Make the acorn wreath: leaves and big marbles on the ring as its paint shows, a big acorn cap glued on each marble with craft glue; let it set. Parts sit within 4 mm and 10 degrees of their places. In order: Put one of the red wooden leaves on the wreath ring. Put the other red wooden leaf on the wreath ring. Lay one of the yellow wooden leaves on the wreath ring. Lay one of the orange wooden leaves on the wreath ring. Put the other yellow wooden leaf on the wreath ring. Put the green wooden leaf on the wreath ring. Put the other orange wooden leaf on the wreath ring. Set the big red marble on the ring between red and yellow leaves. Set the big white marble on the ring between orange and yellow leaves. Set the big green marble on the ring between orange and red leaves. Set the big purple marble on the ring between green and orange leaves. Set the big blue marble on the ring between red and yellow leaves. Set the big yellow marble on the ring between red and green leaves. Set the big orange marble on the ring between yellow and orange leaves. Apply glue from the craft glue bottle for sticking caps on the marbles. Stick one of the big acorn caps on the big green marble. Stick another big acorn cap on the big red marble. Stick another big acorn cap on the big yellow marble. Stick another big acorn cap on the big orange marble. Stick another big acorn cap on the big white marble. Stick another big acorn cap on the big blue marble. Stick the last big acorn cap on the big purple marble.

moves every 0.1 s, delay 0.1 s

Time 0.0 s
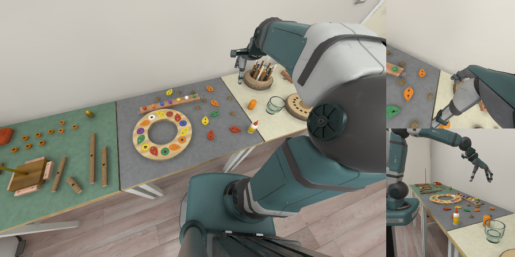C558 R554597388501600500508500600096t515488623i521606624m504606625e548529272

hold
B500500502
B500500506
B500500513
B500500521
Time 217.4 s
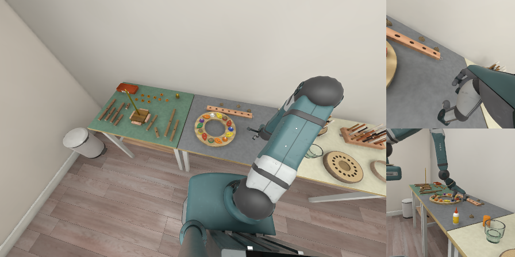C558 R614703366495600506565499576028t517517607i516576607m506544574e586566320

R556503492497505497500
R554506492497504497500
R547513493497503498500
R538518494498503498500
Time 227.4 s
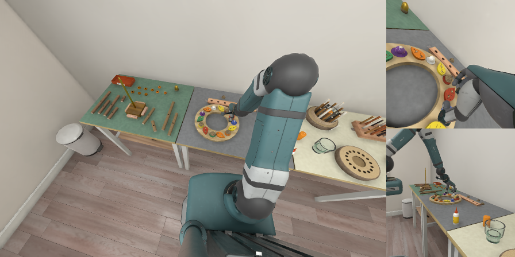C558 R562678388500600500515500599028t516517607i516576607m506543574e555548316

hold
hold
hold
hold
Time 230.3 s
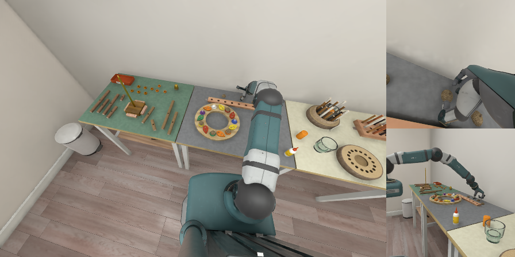C558 R599691445485599508550500586028t516517607i516576607m506543574e572595341

R500510500500500500500t501505500
Ri501495501
hold
Rt500501500i500495500
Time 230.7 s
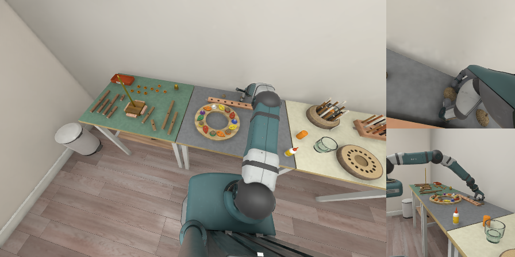C558 R599695445485598509551500586020t517522607i517571608m506543574e573598342

Rt500503500i500494500
Ri500494500
Ri500497500
R500501500t500501499i500498498m500500499
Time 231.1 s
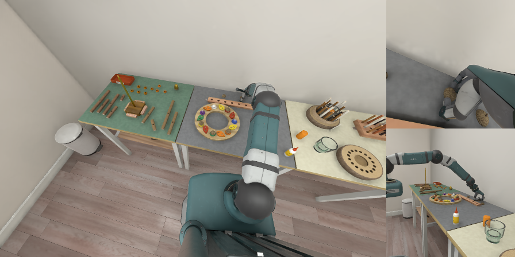C558 R599694445485598509551500586016t517524607i517566609m506543574e573598342

Rt500503498i501497497m500500497
hold
Rm500500497
Rm500500497
hold
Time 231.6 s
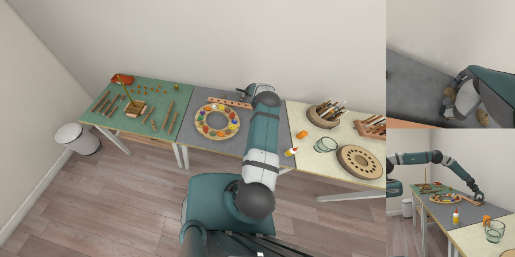C558 R599695445485598509551500586016t517525607i518567608m506544571e573598342

R500499500t500501499m500500497
R499495499
R497489498m500500497
R489482495500499500500
R479479490500497500500
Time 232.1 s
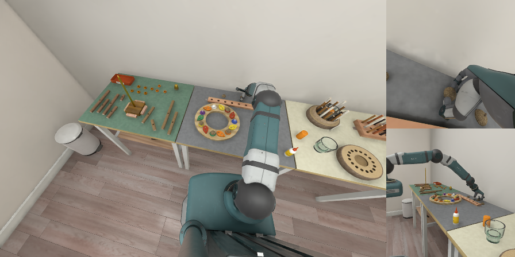C558 R599693445485598509551500586016t517524607i518567608m506544567e572596342

R465481484500495500500
R455486480500494500500
R450491478500493500500
R449494477499493500500
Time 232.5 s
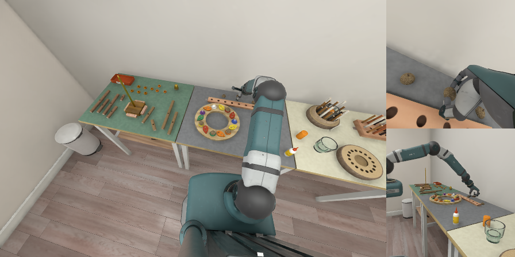C558 R586685439485598509545499589016t517524607i518567608m506544566e567582339

R448495476499493500500
R447495476499492500500
R447495477500492500500
R448496477500492500500
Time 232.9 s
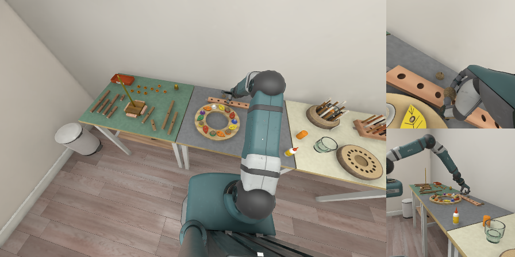C558 R565683429484599507536499593016t517524607i518567608m506544566e558570335

R451497479499492501500
R457499481499493500500
R469502487499495500500
R480504491500497500500
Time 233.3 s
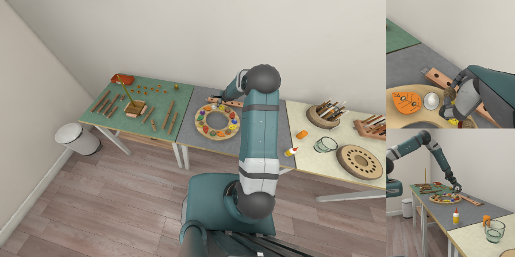C558 R546682420483599505525499597016t517524607i518567608m506544566e549564331

R489503496
R495501499500499500500
hold
hold
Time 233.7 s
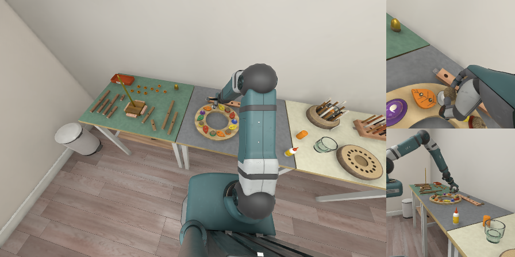C558 R540683418483598505522499598016t517524607i518567608m506544566e547563331

R500504500
R500507500
R500509500
R500508500
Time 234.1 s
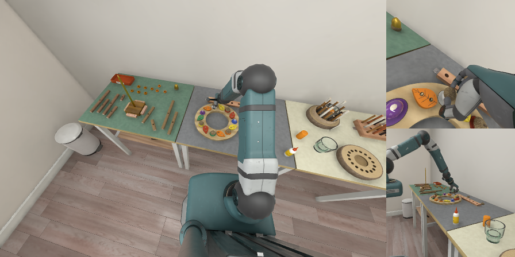C558 R540684418483599504521499598016t517524607i518567608m506544566e547564331

R500506500
R500504500t499501499i500497499
Rt500501500i500499500
Rt500499500i500501500
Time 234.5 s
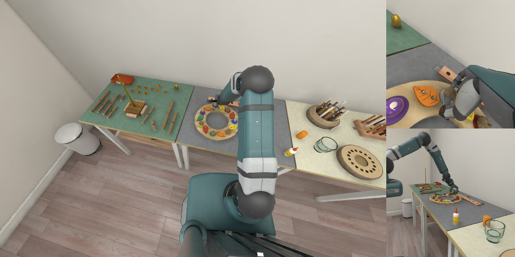C558 R540687418483598504521499598016t517524607i517567608m506544566e547566333

Rt500496501i500503500
Rt500494501i500506500
Rt499494500i499509500m500500504
Rm500500506
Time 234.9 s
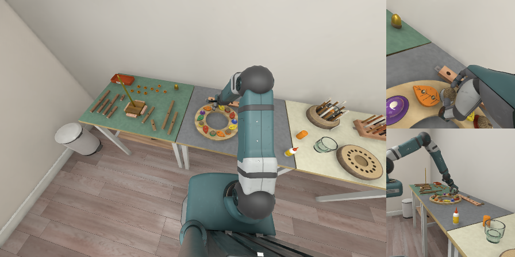C558 R540687418483598504522499598021t517521607i517569608m506544566e547566333

Rm500500506
Rm500500504
Rm500500503
hold
